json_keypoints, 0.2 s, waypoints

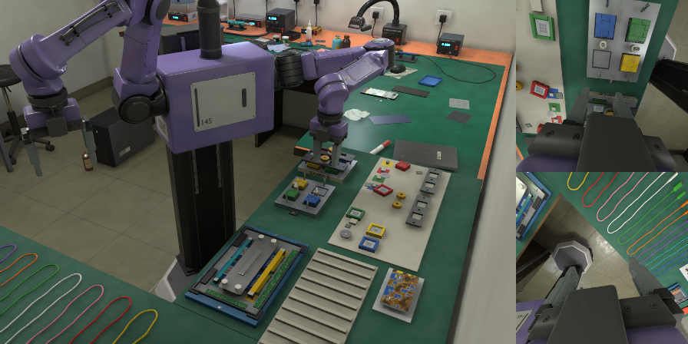R 365 -459 1090, 0 0 -100, 0 -100 0, 94. L 342 215 892, 1 -1 -100, -87 -49 0, 45. Base. Camera 1260 -489 1563, -75 40 -53, 47 88 -1
{"right": {"points": [365.2, -459.0, 1209.8, 365.1, -401.9, 1089.8, 365.2, -515.9, 1089.7]}, "left": {"points": [341.5, 215.5, 1011.5, 313.8, 198.7, 891.4, 370.7, 230.8, 891.6]}, "base": [0.0, 0.0, 0.000]}

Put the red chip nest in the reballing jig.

{"right": {"points": [364.8, -459.5, 1209.1, 364.8, -402.5, 1089.1, 364.9, -516.5, 1089.1]}, "left": {"points": [358.4, 330.4, 1001.5, 329.9, 315.3, 881.4, 387.5, 346.0, 881.6]}}
